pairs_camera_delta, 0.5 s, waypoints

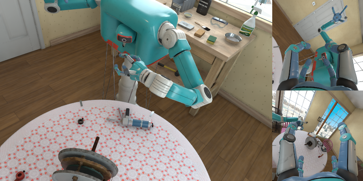R -334 -462 902, 44 72 -53, -89 41 -18, 126, tips 0 -73 123, 72 0 123, 0 72 123, -72 0 123. L -56 -123 871, -69 -49 53, -16 -61 -78, 55, tips 0 34 123, 34 0 123, 0 -34 123, -33 0 123. Camera 986, 13 -70 -70

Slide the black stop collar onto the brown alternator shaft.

R: position x=+0 y=+0 z=+0 | L: position x=-30 y=+24 z=+31 rotation rx=+16.5 ry=-2.0 rz=-5.5 thumb thumb_x=+0 thumb_y=+1 thumb_z=+0 index index_x=+0 index_y=+0 index_z=+0 middle middle_x=+0 middle_y=+0 middle_z=+0 ring ring_x=+0 ring_y=+0 ring_z=+0
